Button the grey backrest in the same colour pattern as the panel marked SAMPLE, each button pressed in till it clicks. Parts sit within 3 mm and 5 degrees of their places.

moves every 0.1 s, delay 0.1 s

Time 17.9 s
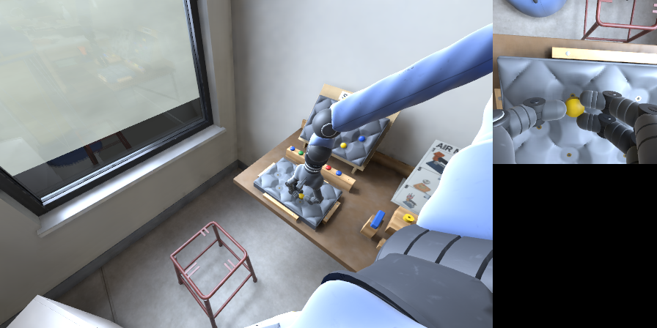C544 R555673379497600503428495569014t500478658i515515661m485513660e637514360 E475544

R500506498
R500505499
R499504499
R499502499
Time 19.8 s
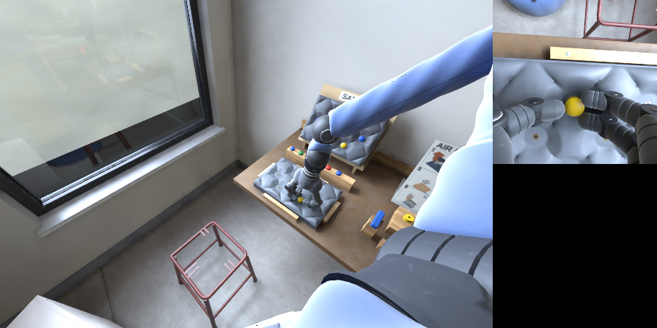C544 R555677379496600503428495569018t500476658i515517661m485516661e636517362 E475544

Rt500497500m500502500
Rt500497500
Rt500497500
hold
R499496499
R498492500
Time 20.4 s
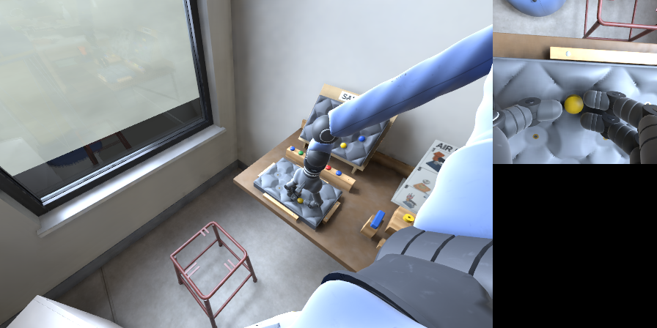C544 R555677379497600503428495569024t500473658i515520661m485518661e636516362 E475544

R495489503501500501500t500501500i500503499m500504499
R492490506503500503500t500505500i500502499
R491495507504500504500
R492500505505500504500m500501500
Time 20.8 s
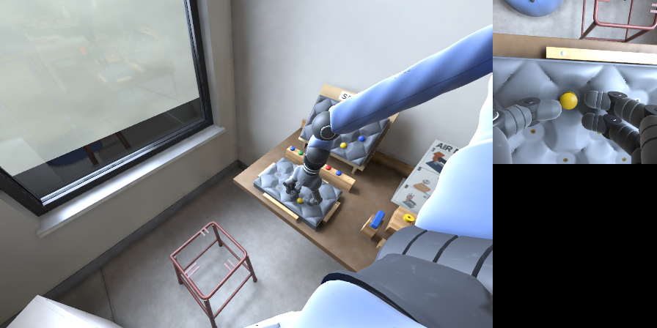C544 R553674381495600505428493569025t500473658i515521660m485521660e637515360 E475544

R495503503504500503500
R497506500
R499507499
R500506499
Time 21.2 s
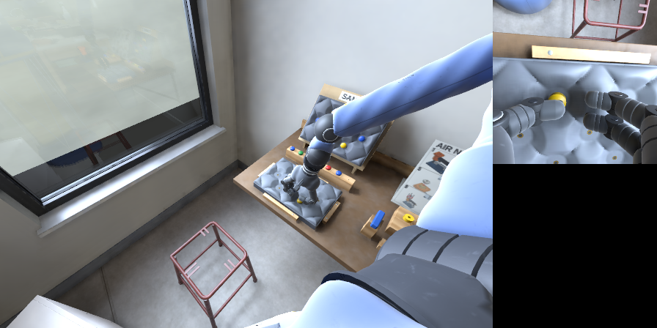C544 R550676383491599510429487569022t500477657i515521660m485522660e639518360 E475544

R499506499t500500502
R499505500t500499503
Rt500499504
Rt500498505
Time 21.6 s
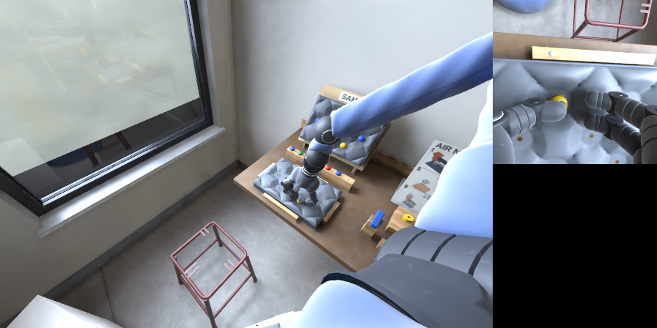C544 R551677383491599509428487569021t500478656i515521660m485522660e638519361 E475544

Rt500498506
R502497502500500500500t500492506i500505500m500504500
R505486504497500498500t500491506
R514478508496500496500t500490504m500504500
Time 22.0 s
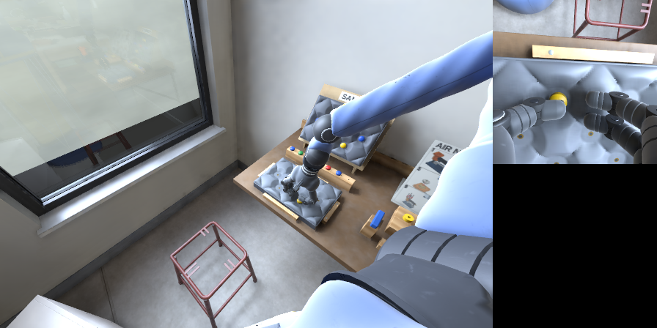C544 R551675383492599508428489569026t500475660i515524660m485523660e638518361 E475544

R523476513497500496500t500497499
R532482517498500497500t500502497
R539491520
R542497523499500499500
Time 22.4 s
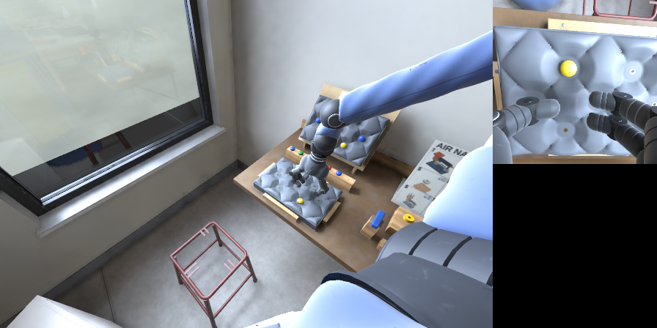C544 R563668390496600504428495569033t500471660i515526660m485526660e643514354 E475544

R543498524
R542498524
R541498524
R542497524
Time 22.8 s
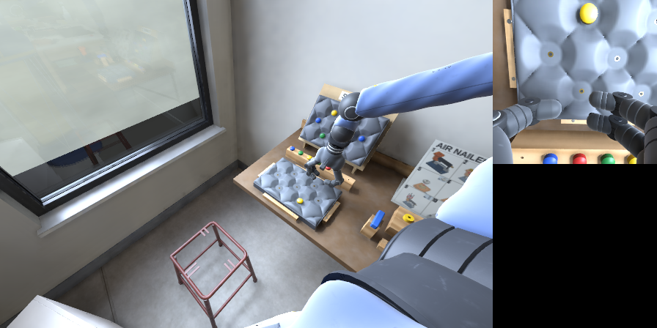C544 R581668400496600503428495569032t500472659i515526660m485526660e654519344 E475544

R543497523
R543497523
R543498523
R533498518
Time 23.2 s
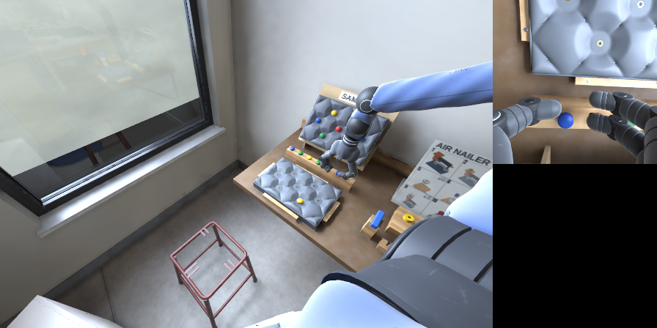C544 R599667411496600503428495569032t500472659i515526660m485526660e660523337 E475544

R516498508
hold
hold
hold
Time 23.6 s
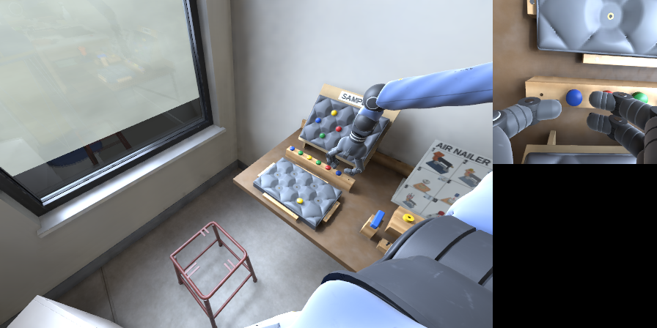C544 R606667414497600503428496569032t500472659i515526660m485526660e661524335 E475544

hold
R500508498
R500516498
R500516498
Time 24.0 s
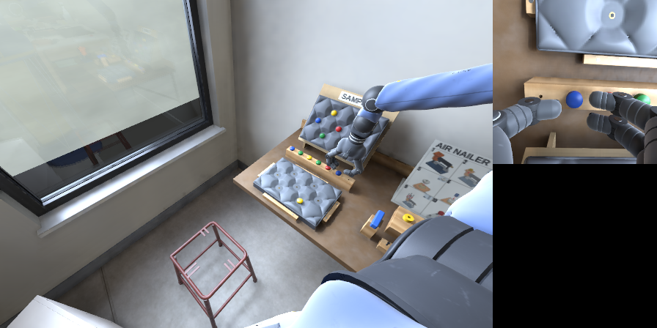C544 R606671414497600503428496569032t500472659i515526660m485526660e661525336 E475544

R500510499
R500506499
R499503499
hold
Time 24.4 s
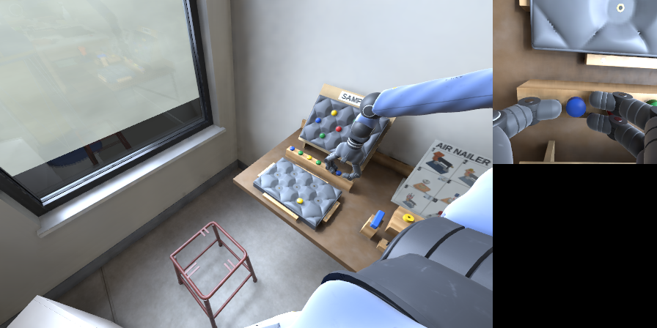C544 R606675414497600503428496569032t500472659i515526660m485526660e660527337 E475544

hold
hold
Rt500505500i500495500m500495500
hold
Ri500495500m500495500
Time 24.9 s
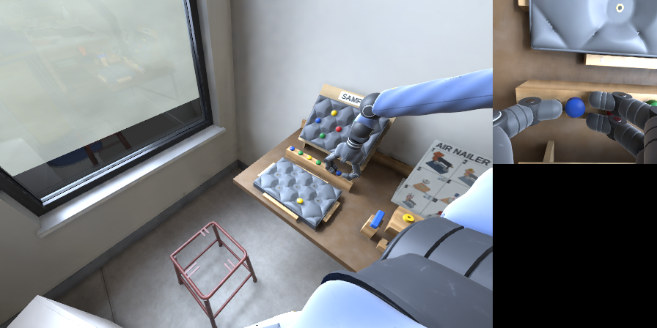C544 R606675415497600503428496569027t500474659i515525660m485524660e660527338 E475544

Rt500503500i500495500m500495500
Ri500495500m500495500
Rt500503500i500495500m500495500
Rt500498500i500495500m500495500
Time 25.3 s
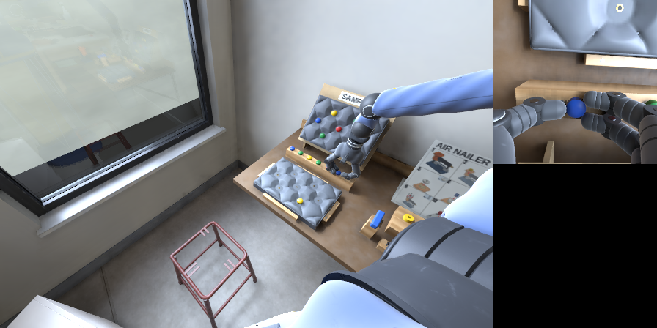C544 R606675415497600503428496569017t500478658i515518660m485518660e660527338 E475544

Ri500495500m500500499
Rt500501500i500499499m500499499
Rt500505499i500499499m500498499
Rt500508498i500497498m500495498
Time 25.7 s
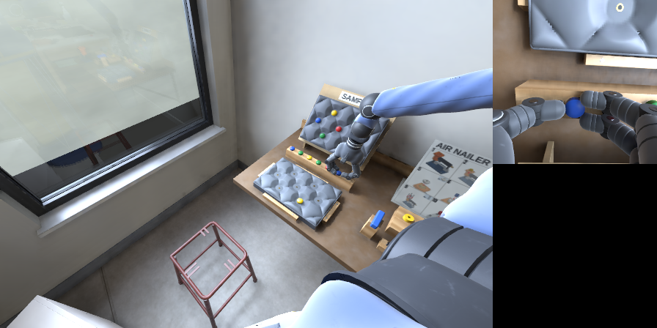C544 R606675415497600503428496569017t500477658i515516660m485517660e660527338 E475544

Rt500507497i500496498m500494498
R500496499t500507497i500494497m500493497
R500491499
R500485498m500493497
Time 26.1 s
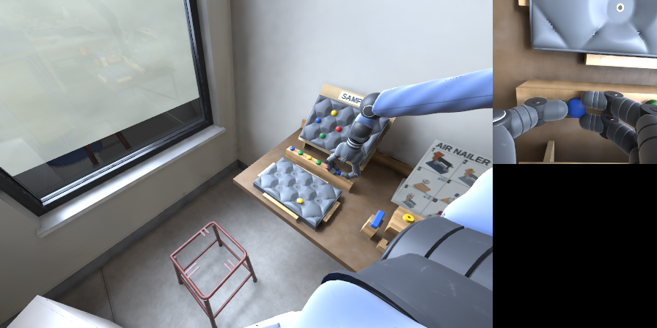C544 R606674414497600503428496569014t500480658i515516660m485516660e660527338 E475544

R500480498
R495479494e501492496
R488480487e501492496
R480484478e502495495
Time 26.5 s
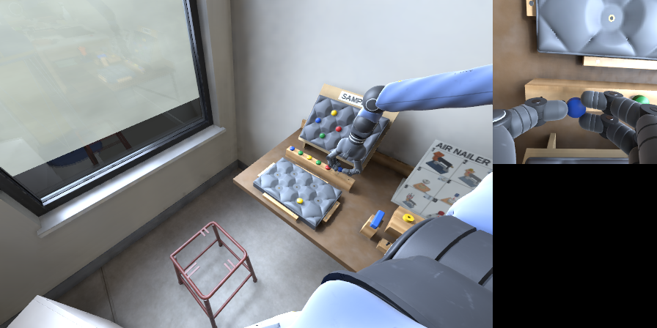C544 R605667413497600503428495569014t500480658i515516660m485516660e662525335 E475544

R473492469e503500495
R470498464e502503498
R468500463e501504500
R468500464e501506501
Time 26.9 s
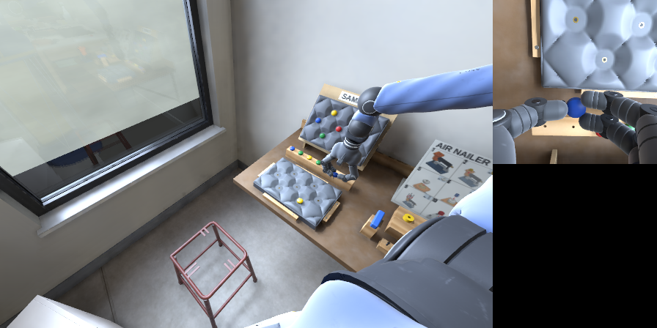C544 R594665400497600504428496569014t500480658i515516660m485516660e663523332 E475544

R468500464e499506503
R468499464e499505504
R468500463e495504508
R475502472
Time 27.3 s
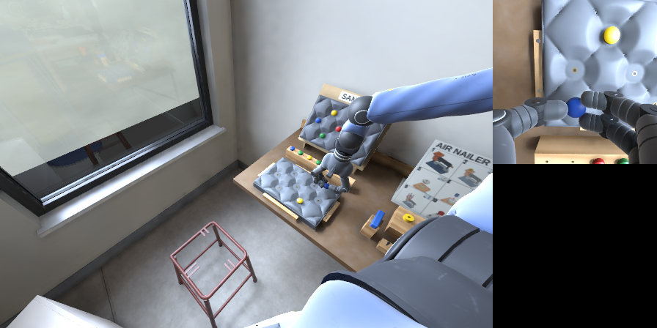C544 R580665385497600504428496569014t500480658i515516660m485516660e662523334 E475544

R488505487
R498505497
R501502500
hold
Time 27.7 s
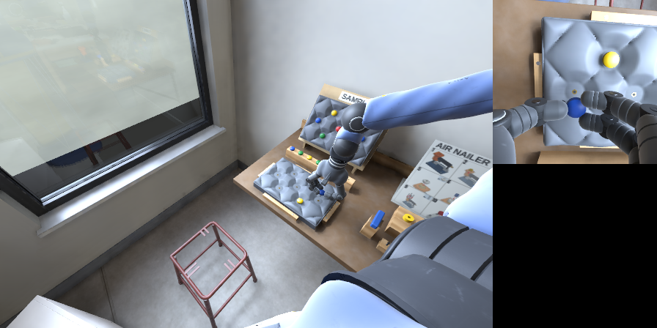C544 R576667380497600503428496569014t500480658i515516660m485516660e660524337 E475544

hold
hold
R498508498
R498516497t500506498m500492496
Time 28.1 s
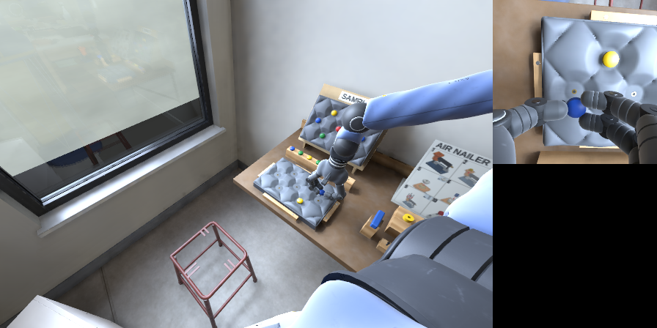C544 R575667380497600503428496569014t500480658i515516660m485516660e661524337 E475544

R499516497
R500511499
R499508499
R499506498
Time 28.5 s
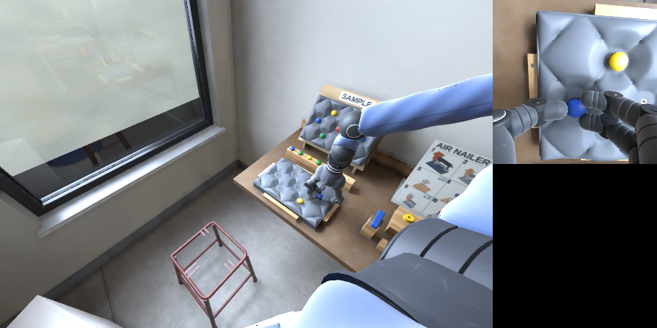C544 R575674380497600503428496569014t500480658i515516660m485516660e659526340 E475544

R499505499
R499505499
hold
hold
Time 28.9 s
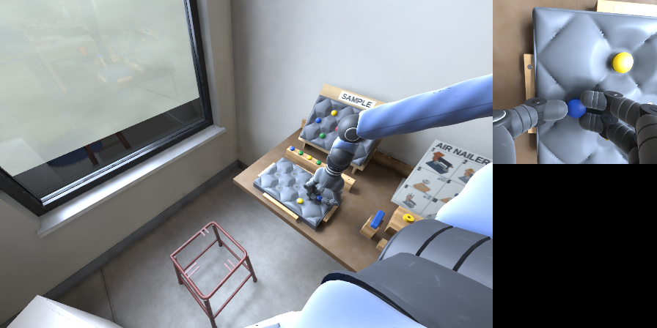C544 R575677380497600503428496569014t500479658i515516660m485516660e658527342 E475544

hold
Rt500505498i500496498m500494497
Rt500502499i500499499m500498499
Rt500499500i500501500m500501500
Rt500498500i500502500m500502500
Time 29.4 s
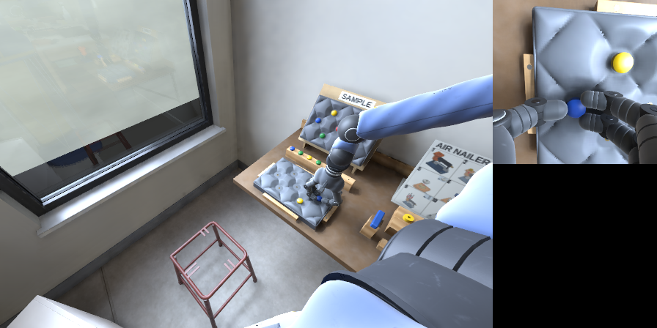C544 R575677380497600503428496569014t500479658i515516660m485516660e658527342 E475544

Rt500497500i500503500m500503500
R500499499t500497500i500503500m500503500
Rt500499500i500503500m500504500
hold
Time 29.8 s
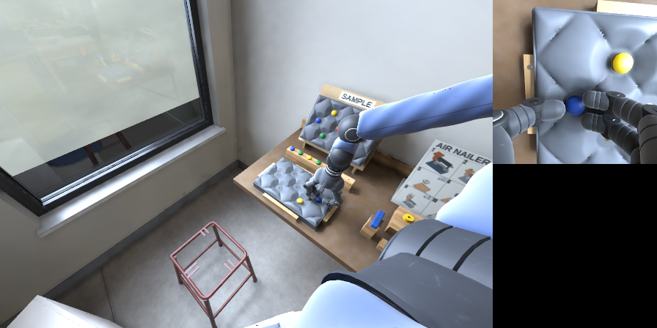C544 R575677380497600503428496569020t500476658i515519660m485519660e658527342 E475544

R499498499t500501500
R498494500i500501500
R496490502501500500500
R493489505502500502500
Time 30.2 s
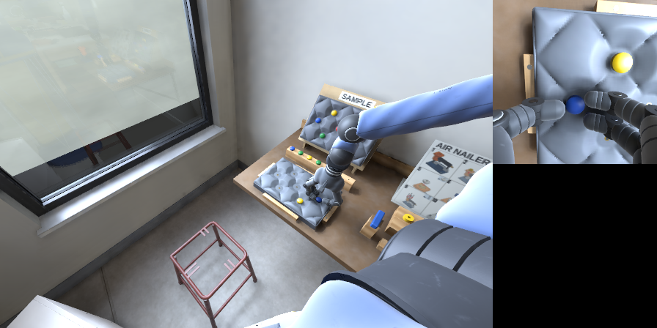C544 R575676380497600503428496569022t500477658i515521660m485522660e658526341 E475544

R491492508504500504500
R492497507504500504500
R493502505504500504500
R495506503503500503500
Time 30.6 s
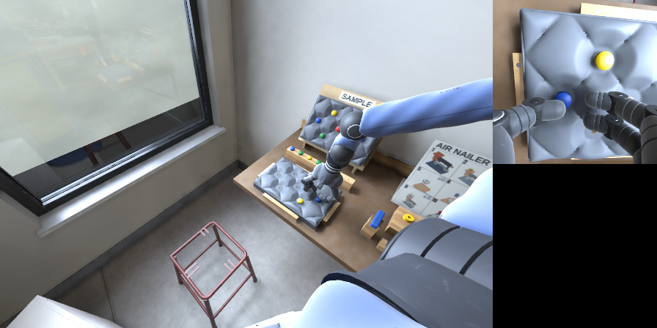C544 R572674383493599507428490569022t500477658i515521660m485522660e661529338 E475544

R498507500
R499506499
R499506499t500499502
R499506500
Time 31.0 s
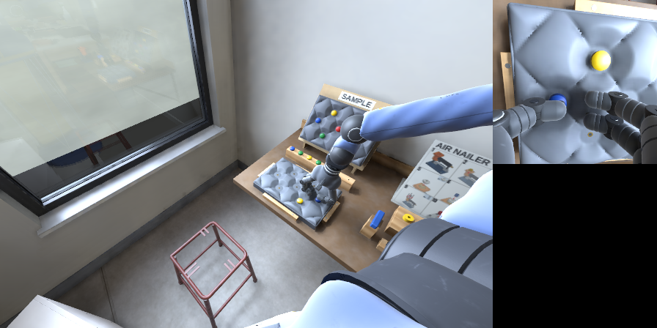C544 R571676384490599509429486569021t500478656i515521660m485522660e662532338 E475544

Rt500498504
hold
Rt500497505
R500502500t500492506i500505500m500504500
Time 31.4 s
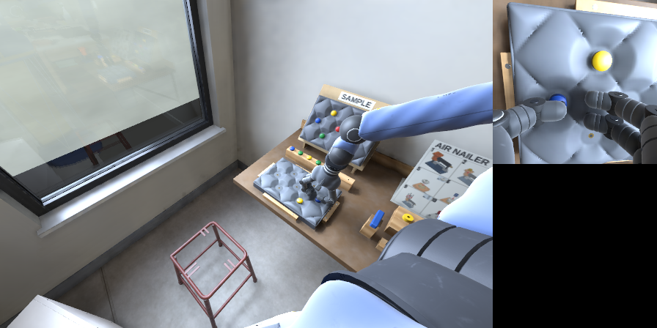C544 R571677385491599509428487569021t500478656i515521660m485522660e661531340 E475544

R502491505499500498500t500491506
R507480511496500496500t500490505
R513476521496500496500t500495501
R519479531497500497500t500501498
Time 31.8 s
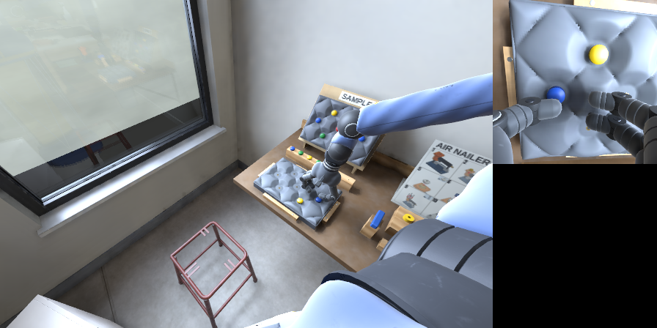C544 R572673387494600506428491569033t500470661i515526660m485525660e658526341 E475544

R525487538t500503498
R528494541t500503498
R530497543500500499500
R530497544
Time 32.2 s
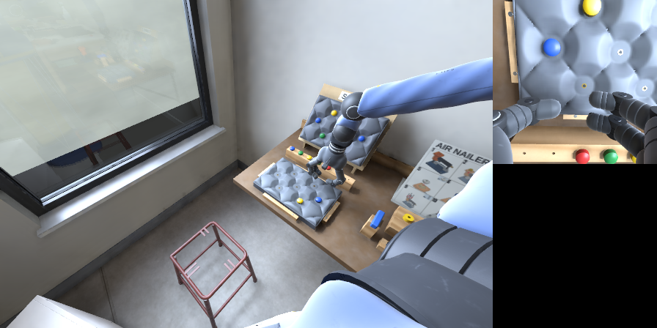C544 R583668402496600503428495569032t500472659i515526660m485526660e656521342 E475544

R529497544
R527497540
R517497524
hold
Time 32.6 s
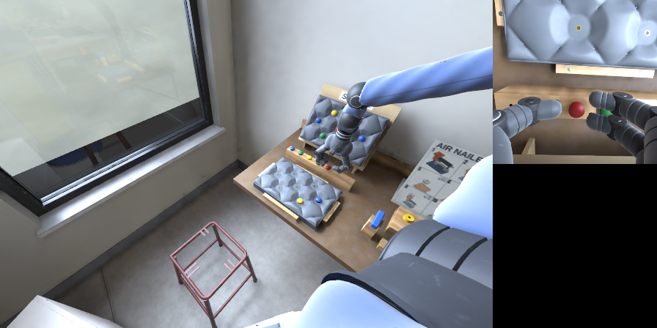C544 R595667421497600502428496569031t500472659i515526660m485526660e652519346 E475544

hold
hold
hold
hold
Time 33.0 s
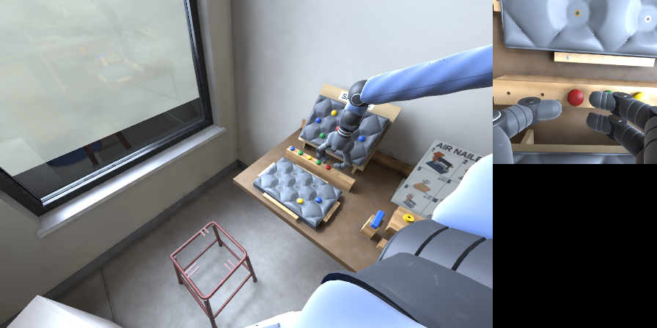C544 R597667423497600503428496569031t500472659i515526660m485526660e651519346 E475544

R499508499
R498516499
R499516499
R500511499
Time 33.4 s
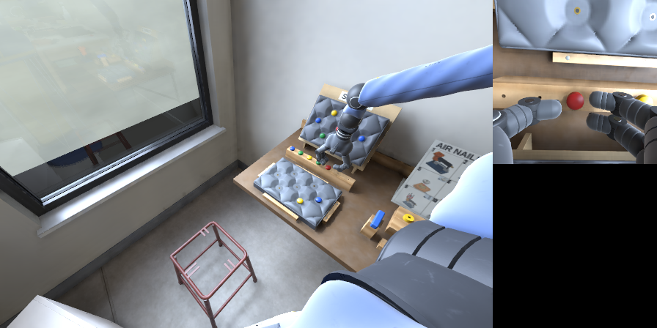C544 R597671423497600503428496569031t500472659i515526660m485526660e650520349 E475544

R500506499
R499503498
hold
hold
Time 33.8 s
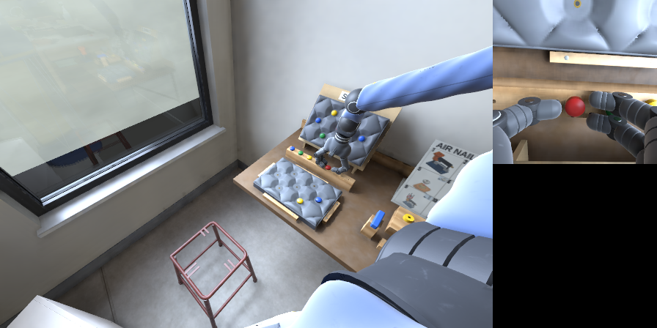C544 R597675424497600503428496569031t500472659i515526660m485526660e649521350 E475544

R500500499
hold
Rt500503500i500496500m500496500
Rt500504500i500495500m500495500
Rt500504500m500495500
Rt500504500i500495500m500495500
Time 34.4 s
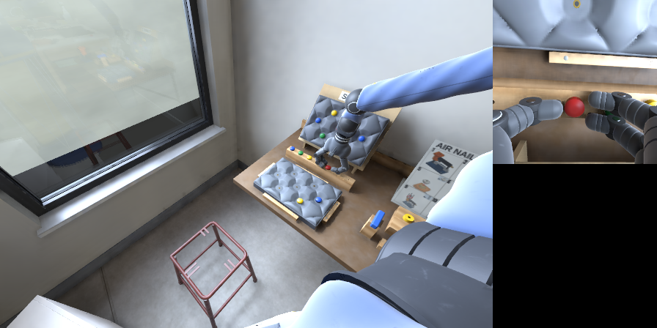C544 R596675424497600504428495569027t500475659i515524660m485523660e649521350 E475544

Rt500498500i500495500m500495500
Ri500495500m500495500
Ri500495500m500495500
Ri500495500m500495500
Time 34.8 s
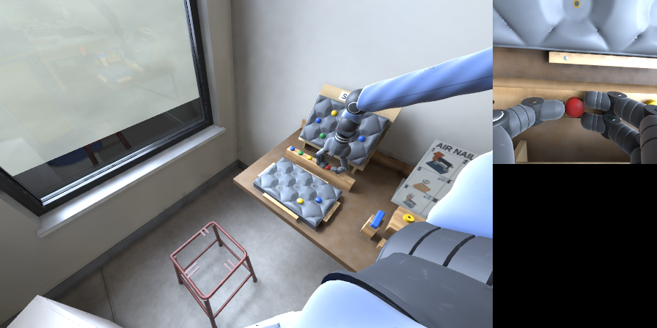C544 R596675424497600504428495569021t500475658i515519660m485517660e649521350 E475544

Ri500495500m500495500
Ri500495500m500495500
Ri500495500m500499500
Rt500503500i500499499m500499499
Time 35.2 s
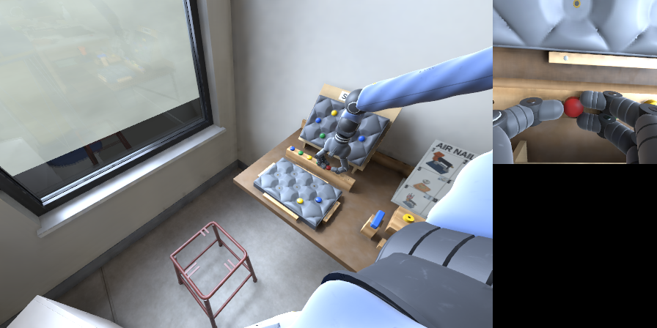C544 R596675424497600503428495569017t500474658i515515660m485513661e649521350 E475544

Rt500506499i500498498m500497498
Rt500509497i500496497m500494497
R500499498i500495497m500494497
R500494498t500508497i500493497m500492497
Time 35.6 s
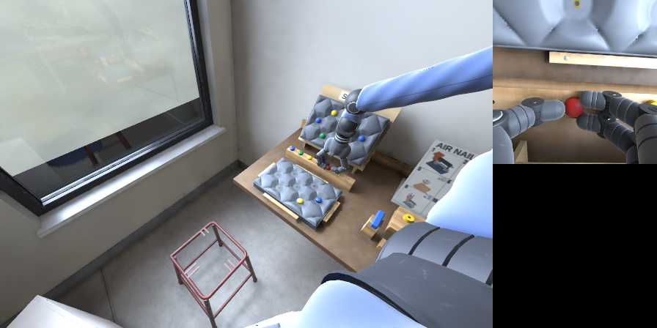C544 R597675424497600503428496569014t500477658i515515660m485513660e649521350 E475544

R500488498
R500483498t500505498i500494497m500494497
R498480498i500494497
R490479493
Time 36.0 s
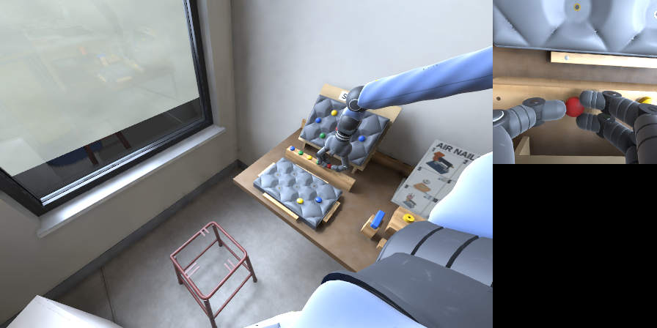C544 R597671423497600503428495569014t500478658i515514660m485512661e650520348 E475544

R479481487m500494497
R468488480
R461496476
R458500474
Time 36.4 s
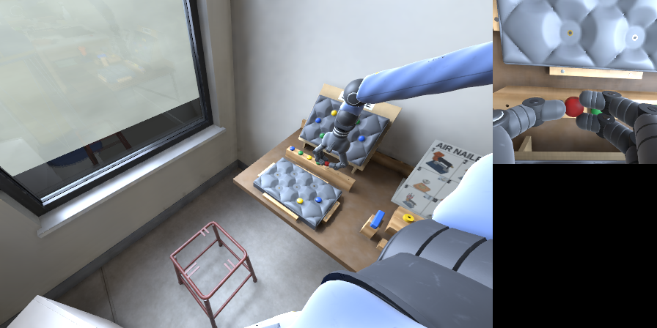C544 R586664418497600504428496569014t500477658i515514660m485512661e649516349 E475544

R458499474t500506498
R459499473
R458499474t500507497i500494497
R457499474t500506497
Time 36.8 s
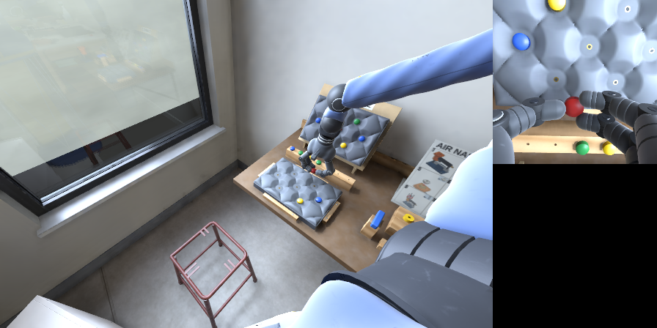C544 R571665408498600503428496569014t500477658i515514660m485512661e643513353 E475544

R461500476t500507497
R476503485i500493497m500493497
R493505495t500508496m500493496
R501504499t500507497i500494497m500494497
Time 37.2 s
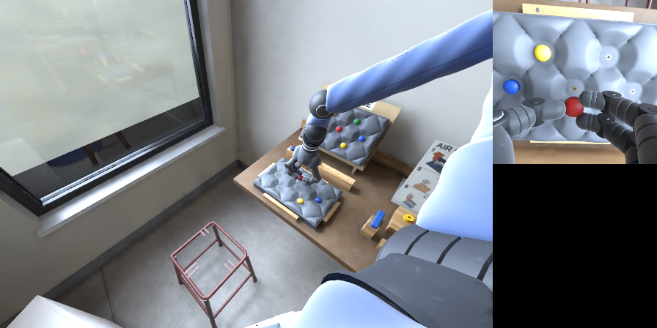C544 R556666399498600503428496569014t500477658i515514660m485512661e634510361 E475544

Rt500506497i500495497
Rt500506498
hold
R499500499
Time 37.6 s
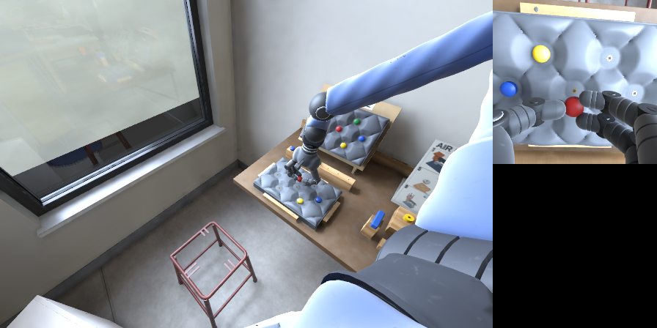C544 R556667399497600503428496569014t500477658i515514661m485512661e634511361 E475544

R498507499
R497515498
R497515498
R499511499
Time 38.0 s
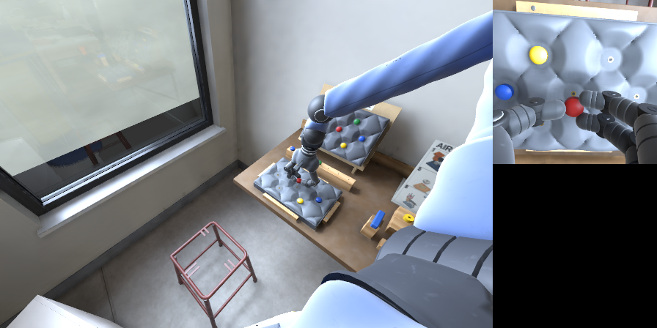C544 R555671399497600503428496569014t500477659i515514661m485512661e632513364 E475544

R500507500m500495497
R500506499
R499505499
R499504499
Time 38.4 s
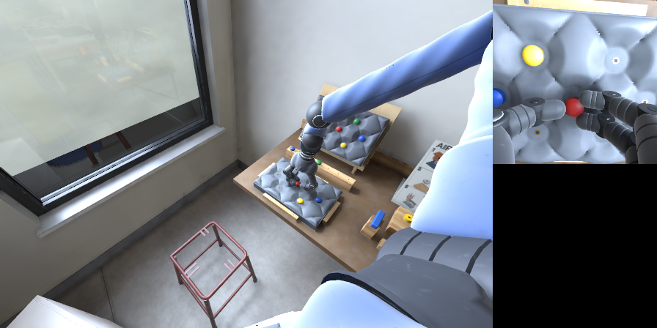C544 R555676399497600503428496569014t500477659i515514661m485512661e630515366 E475544

R499502499
hold
hold
Rt500504498i500496498m500496498
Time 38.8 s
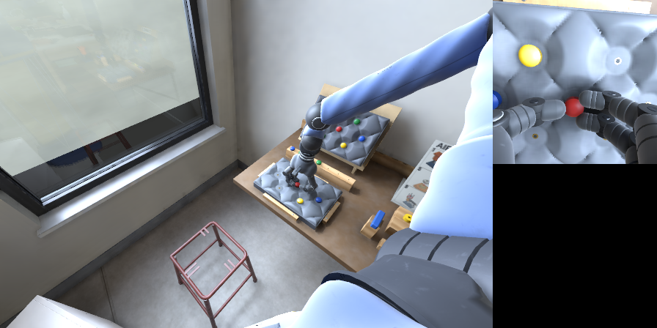C544 R555677399497600503428496569014t500477659i515514661m485512661e630515366 E475544

Rt500502499i500499499m500499499
Rt500499500i500501500m500501500
Rt500498500i500502500m500502500
Rt500497500i500503500m500503500
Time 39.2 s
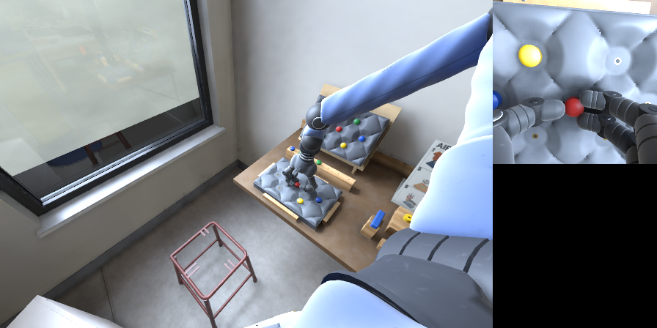C544 R555677399497600503428496569016t500476659i515515661m485514661e630515366 E475544

Rt500496500i500504500m500504500
Rt500498500i500506500m500507500
Rt500502500
Rm500504499
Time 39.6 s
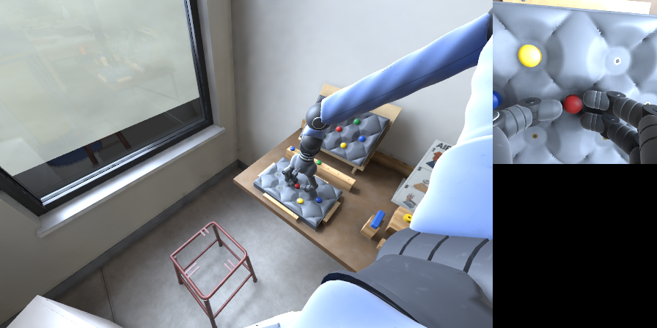C544 R555677399497600503428496569024t500473659i515520661m485519661e630515366 E475544

Rt500503500
Rt500501500
R499494499
R497490501
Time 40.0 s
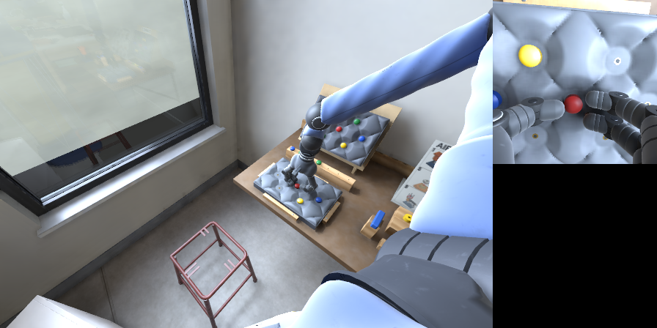C544 R555677399497600503428496569024t500476659i515522661m485521660e630515366 E475544

R493489504502500502500t500501500
R491492507504500504500
R492497506505500505500
R494501504505500505500i500499499
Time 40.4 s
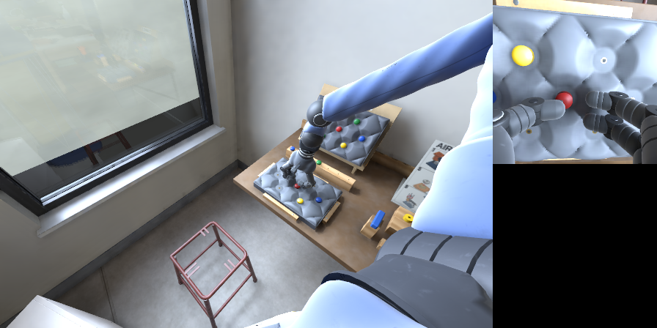C544 R552674402493600506428491569023t500476659i515522661m485522660e632515364 E475544

R497505502
R499507500
R498507499
R499506499
